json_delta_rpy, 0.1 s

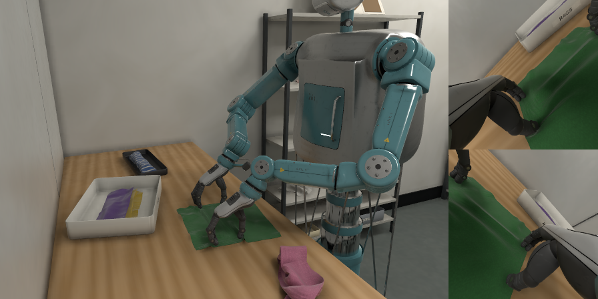R 466 -130 15, 0 0 -100, 100 -9 0, 65, tips 15 6 123, 21 86 125, 5 86 124. L 500 101 15, 0 0 -100, -100 9 0, 58, tips 15 -13 124, 21 -85 125, 5 -87 124. Base. Camera 839 903 532, -37 -89 -29, -92 39 -2

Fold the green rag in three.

{"right": {"position": {"x": 1.2, "y": 0.1, "z": 4.7}, "grip": 0.44, "thumb": {"thumb_x": 0.5, "thumb_y": 9.1, "thumb_z": -0.9}, "index": {"index_x": 0.0, "index_y": -5.8, "index_z": -0.6}, "middle": {"middle_x": -0.4, "middle_y": -3.5, "middle_z": -0.4}}, "left": {"position": {"x": 0.0, "y": -0.1, "z": 5.5}, "grip": 0.58, "thumb": {"thumb_x": -0.1, "thumb_y": -5.1, "thumb_z": -0.5}}}
